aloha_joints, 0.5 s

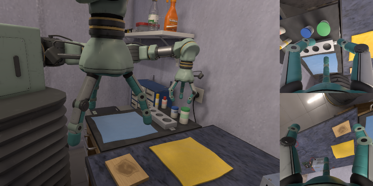R joints 106 12 -85 94 -115 120 133, 453 7 387, 0 0 -100, 0 100 0, 142, tips 0 -82 147, 71 41 147, -71 41 147. L joints 89 63 -78 66 -138 124 -61, 512 546 288, -1 -1 -100, 94 -34 0, 67, tips 0 42 147, 36 -21 147, -36 -21 147. Torso joints 255. Base. Camera 626 -238 529, -38 88 -28, 91 41 7
[1.551, 1.097, -1.360, 1.155, -2.414, 2.171, -1.061, 0.47, 0.000, 0.042, 0.147, 0.036, -0.021, 0.147, -0.036, -0.021, 0.147, 1.850, 0.215, -1.482, 1.644, -1.999, 2.090, 2.321, 1.00, 0.000, -0.082, 0.147, 0.071, 0.041, 0.147, -0.071, 0.041, 0.147, 0.255, 0.000, 0.000, 0.000]

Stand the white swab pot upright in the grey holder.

[1.507, 1.004, -1.334, 0.876, -2.426, 2.076, -0.987, 0.48, 0.000, 0.042, 0.147, 0.036, -0.021, 0.147, -0.036, -0.021, 0.147, 1.850, 0.215, -1.483, 1.644, -1.999, 2.090, 2.321, 1.00, 0.000, -0.082, 0.147, 0.071, 0.041, 0.147, -0.071, 0.041, 0.147, 0.255, 0.000, 0.000, 0.000]
